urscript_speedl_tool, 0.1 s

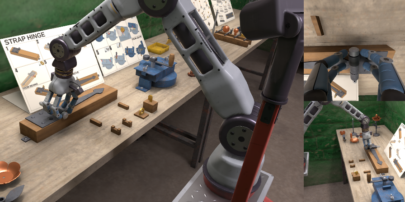R -264 617 991, -10 99 6, -54 0 -84, 29, tips 19 -23 147, 18 22 146, -18 29 145, -18 -30 145. Base. Camera 695, 5 48 88, 99 -11 0

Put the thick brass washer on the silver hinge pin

speedl(in_tool([0.050, -0.100, -0.114, 0.05, 0.04, -0.01]), a=5)
rq_move(181)
set_thumb([0.000, 0.000, 0.000])
set_index([0.000, 0.000, 0.000])
set_middle([0.000, 0.000, 0.000])
set_ring([0.000, 0.000, 0.000])
set_base([0.000, 0.000, 0.00])
